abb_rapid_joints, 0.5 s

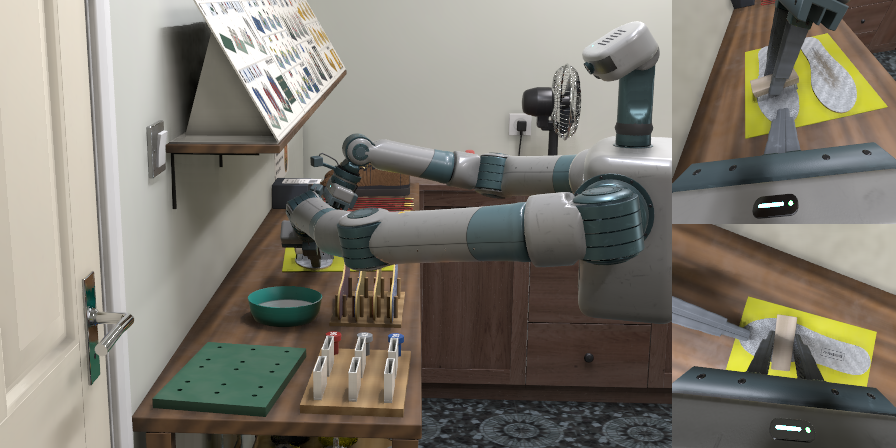R joints 76 44 -64 75 76 -77 0, 799 -347 847, 38 20 -90, 46 -89 0, 33. L joints 80 -4 -84 51 102 -42 -31, 765 -275 835, 21 -75 -63, -97 -26 -1, 0. Torso joints 565. Base. Camera -57 1879 1446, 33 -92 -22, -94 -34 -1
T_ROB_R: MoveAbsJ [76.0,44.5,-63.9,75.2,76.2,-77.5,-0.5], vmax, fine, tool0;
T_ROB_R: g_MoveTo 33.4;
T_ROB_L: MoveAbsJ [80.3,-4.2,-84.4,50.8,102.2,-41.6,-31.5], vmax, fine, tool0;
T_ROB_L: g_MoveTo 0.0;
Set_torso [565.0];
Set_base [0.0,0.0,0.0];

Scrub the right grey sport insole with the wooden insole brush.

T_ROB_R: MoveAbsJ [79.3,41.0,-61.3,48.4,79.2,-77.4,-23.8], vmax, fine, tool0;
T_ROB_R: g_MoveTo 0.2;
T_ROB_L: MoveAbsJ [80.0,-5.0,-84.8,49.3,102.3,-42.5,-32.1], vmax, fine, tool0;
Set_torso [564.2];
Set_base [0.1,0.0,0.0];
